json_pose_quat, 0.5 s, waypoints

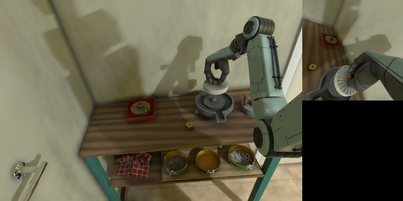R 439 -394 182, 0 0 -100, 98 -20 0, 20, tips 20 35 149, 31 73 150, 8 75 150, -13 52 67. Base. Camera 190 276 647, 55 -56 -62, -78 -61 -14
{"arm": {"position": [0.439, -0.394, 0.182], "rotation": [0.000, -0.775, -0.632, 0.000], "gripper": 0.020, "thumb": [0.020, 0.035, 0.149], "index": [0.031, 0.073, 0.150], "middle": [0.008, 0.075, 0.150], "ring": [-0.013, 0.052, 0.067]}, "base": [0.000, 0.000, 0.000]}

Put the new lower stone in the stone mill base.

{"arm": {"position": [0.439, -0.394, 0.130], "rotation": [-0.001, -0.775, -0.632, 0.000], "gripper": 0.005, "thumb": [0.021, 0.058, 0.142], "index": [0.029, 0.061, 0.146], "middle": [0.008, 0.064, 0.145]}}
